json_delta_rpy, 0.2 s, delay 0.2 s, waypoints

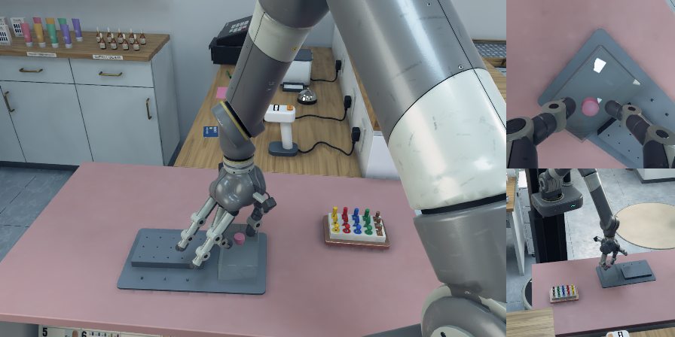R 582 114 89, 0 0 -100, -39 92 0, 38, tips 0 -32 176, 30 125 156, 0 29 178, -30 124 157. Base. Camera -74 253 697, 81 -21 -55, -24 -97 1

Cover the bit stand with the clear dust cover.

{"arm": {"position": {"x": -0.2, "y": -0.2, "z": 0.3}, "rotation": {"roll": -0.2, "pitch": 0.2, "yaw": -0.2}, "grip": 0.17, "thumb": {"thumb_x": 0.0, "thumb_y": 5.0, "thumb_z": 0.0}, "index": {"index_x": 0.0, "index_y": -1.0, "index_z": 0.0}, "middle": {"middle_x": 0.0, "middle_y": -6.1, "middle_z": 0.0}, "ring": {"ring_x": 0.0, "ring_y": 1.0, "ring_z": 0.0}}}
